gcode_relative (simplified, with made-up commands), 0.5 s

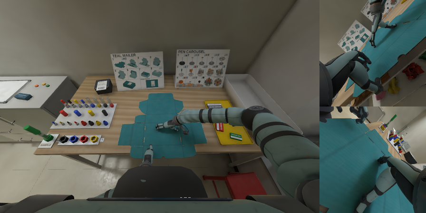R 410 -51 -3, 1 2 -100, 9 100 2, 81, tips 12 -32 88, 18 110 90, 3 112 90. L 248 51 17, 28 1 -96, -96 -2 -28, 31, tips 13 -9 91, 13 -69 91, 5 -37 62. Base. Head 0 49. Camera 84 -1 666, 62 0 -78, 0 -100 0

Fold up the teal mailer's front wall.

T1 G91 G1 X0.4 Y0.1 Z-0.2
T1 M100 (middle) 0.2 -2.3 1.1
T2 G91 G1 X18.3 Y1.2 Z-22.6 A-0.1 B-7.0 C-0.3 S30.3
